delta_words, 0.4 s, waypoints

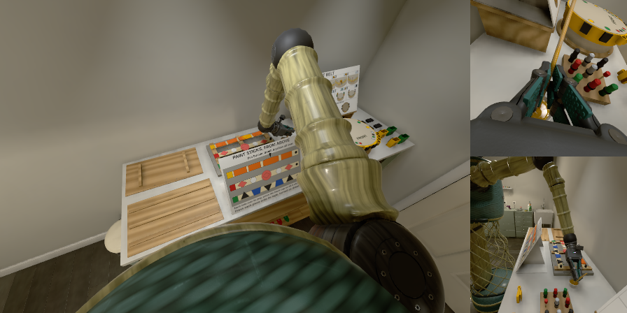R 355 732 827, 80 50 33, 38 0 -93, 7. Base. Head -27 50. Camera 819, 0 76 65, 100 0 0

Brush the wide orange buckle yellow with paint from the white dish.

R left 30 up 45 tipaway 1 tipright 3 close 7 B500500500
